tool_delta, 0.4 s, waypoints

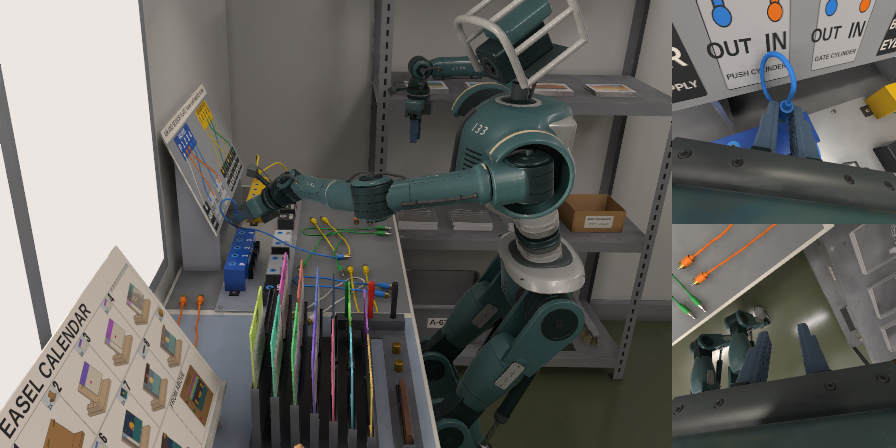R 249 582 1941, 0 100 1, 35 -1 94, 32. L -237 689 1555, -71 59 38, 50 3 87, 14. Base. Camera 807, 1 41 91, 100 -2 0

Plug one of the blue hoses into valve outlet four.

R500500500500500499500 L500502501500500499493 B500500500
